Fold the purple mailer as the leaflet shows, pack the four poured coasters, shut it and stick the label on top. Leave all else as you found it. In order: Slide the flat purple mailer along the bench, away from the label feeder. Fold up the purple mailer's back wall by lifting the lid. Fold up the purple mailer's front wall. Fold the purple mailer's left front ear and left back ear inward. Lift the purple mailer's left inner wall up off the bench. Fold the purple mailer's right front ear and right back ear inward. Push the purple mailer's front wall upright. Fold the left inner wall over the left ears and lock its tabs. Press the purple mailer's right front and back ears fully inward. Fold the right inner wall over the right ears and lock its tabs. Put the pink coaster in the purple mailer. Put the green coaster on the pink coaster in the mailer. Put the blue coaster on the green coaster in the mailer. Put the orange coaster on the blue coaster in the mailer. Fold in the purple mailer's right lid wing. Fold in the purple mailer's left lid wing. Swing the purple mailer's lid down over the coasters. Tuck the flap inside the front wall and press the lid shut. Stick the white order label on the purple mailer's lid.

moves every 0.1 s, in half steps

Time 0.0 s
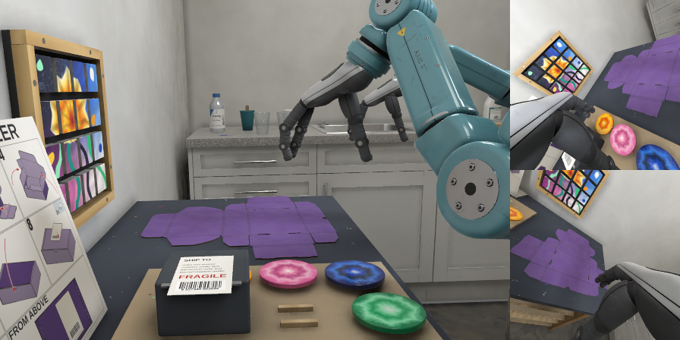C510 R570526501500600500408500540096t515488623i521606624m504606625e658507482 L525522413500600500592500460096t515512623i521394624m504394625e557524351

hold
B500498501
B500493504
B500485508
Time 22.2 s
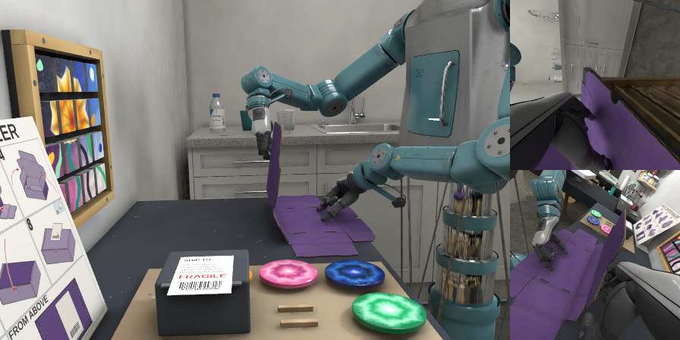C510 R508544542518597518486521403029t516516607i516578608m507543575e557505594 L541576510431573501502504400048t507496624i512409626m506456573e604525422

R491548491499468487500
R494576483500474487500
R497592475499482489500
R505592473
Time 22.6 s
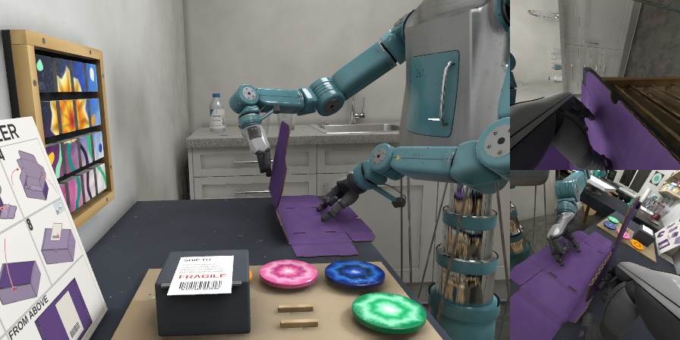C510 R507557539523595521507520402029t516516607i516577608m507543575e553504583 L541576510431573501502504400048t507496624i512409626m506456573e604525422

R524568480501498511500i499501500
R544538490501500526500
R557524500502500532500i499504501
R556514502499500531500
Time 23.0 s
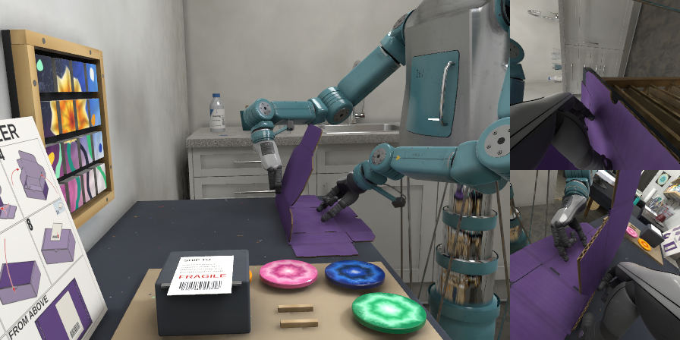C510 R513566536510597521505521402029t516516607i516577607m507543575e562512589 L541576510431573501502504400048t507496624i512409626m506456573e604525422

R549516501499498525500
R538516500500498518500
R522510499500500509500
hold
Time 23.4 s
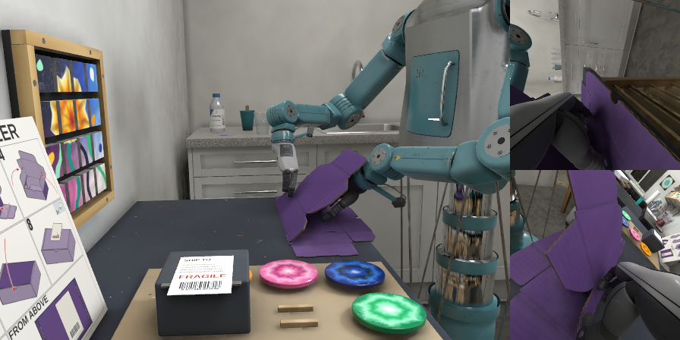C510 R520568536496598521502521402030t516516607i516579607m507543575e571517597 L541576510431573502502504400048t507496624i512409626m506456573e604525422

R506506499
R507508501
Ri500500502
R503504501501500497500i499500502
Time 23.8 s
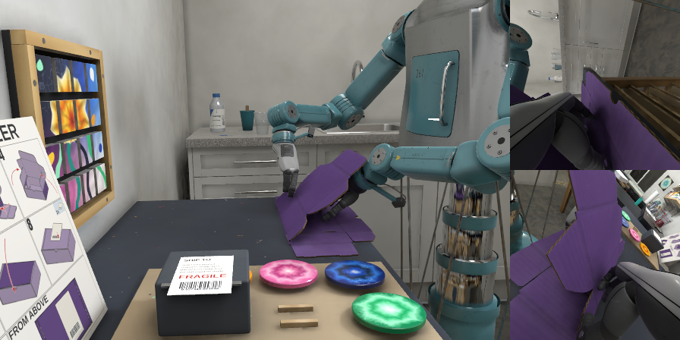C510 R520568536496598520502520402030t516516607i516578607m507543575e571517597 L541576510431573502502504400048t507496624i512409626m506456573e604525422

R482496500503500488500
R458490500503500474500
R442490499503500468500
R444494498501500469500
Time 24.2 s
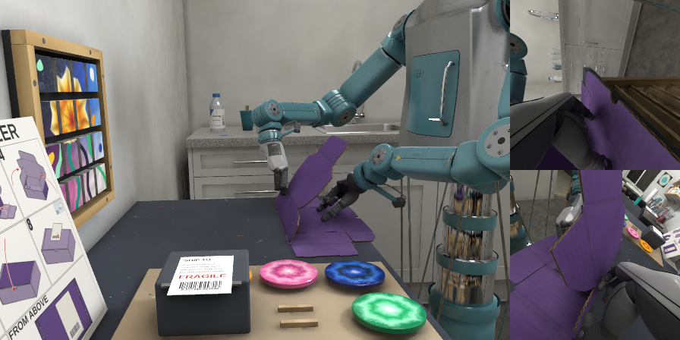C510 R514567536511597521505521402030t516516607i516578609m507543575e562512589 L541576510431573501502504400048t507496624i512409626m506456573e604525422

R454502502501500475500i500500499
R463510506502500481500
R468514511502500486500
R470514521500500491500
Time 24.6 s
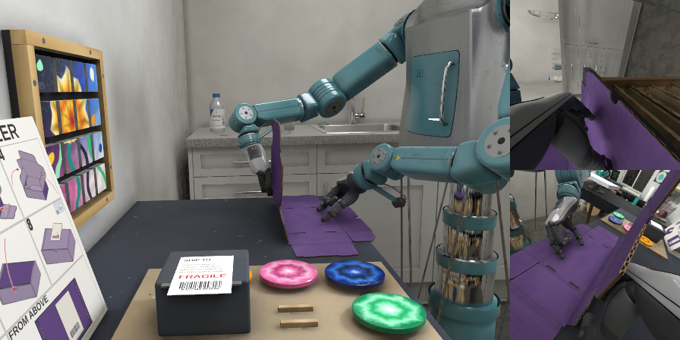C510 R506568537526594522509520402030t516516607i516578608m507543575e552504576 L541576510431573501502504400048t507496624i512409626m506456573e604525422

R477504550500500500500
R486492582501500511500
R490484602500500520500
R498484600499502521500 L501524493
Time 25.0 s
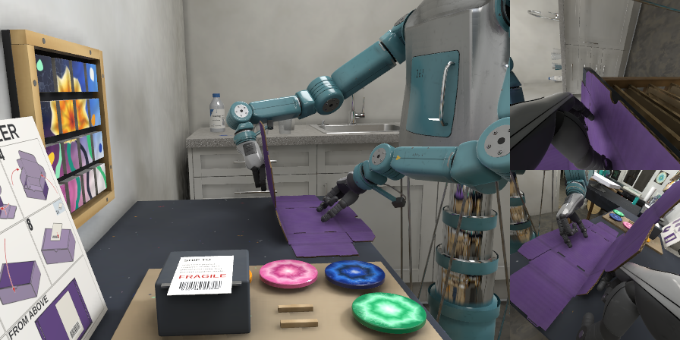C510 R503566551520596522508520402029t516516607i516578608m507543575e553504586 L541576510431573502502504400048t507496624i512409626m506456573e604525422

R528488573494508520500 L501514493
R559494545490512520500 L500504491
R579496527488512521500e603526606 L501490493
R585496511487514519500e602512594 L502480495
